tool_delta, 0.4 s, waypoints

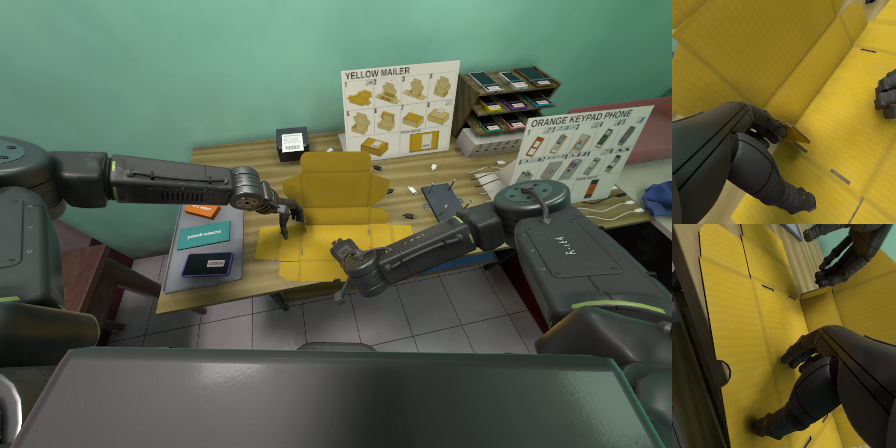R 26 593 257, 19 96 18, -62 -2 78, 63, tips 10 0 104, 16 74 105, 3 77 105, -10 78 102, -23 79 90. L -121 537 337, 11 94 -32, -38 -26 -89, 65, tips 13 0 105, 17 -77 105, 3 -79 105, -10 -79 102, -23 -78 91. Base. Head 1 57. Camera 608, 0 84 54, 100 0 0

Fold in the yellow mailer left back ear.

R499499507501500500499t502501500i501502500m500499500r500500500l500500500 L524455524529477496501t500500500i501499501m500500500r500500500l500497499 B500500500 E499500
